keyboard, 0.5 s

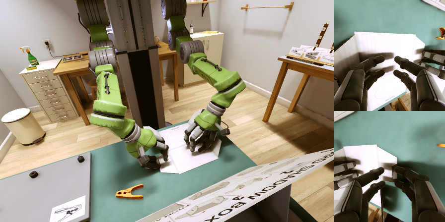R -60 442 358, 41 90 15, -84 44 -32, 22, tips 18 -18 147, 18 20 147, -18 20 147, -18 -18 146. L 73 444 408, -44 88 -18, -82 -48 -32, 20, tips 18 18 147, 18 -18 147, -18 -18 147, -18 18 147. Base. Camera 467, -4 56 83, 100 7 0

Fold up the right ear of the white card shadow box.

R> d2 r20 w1 i5 l11 x14 index 0 -1 -1 middle 0 -2 0 L> z9 index 0 2 0 middle 0 1 0
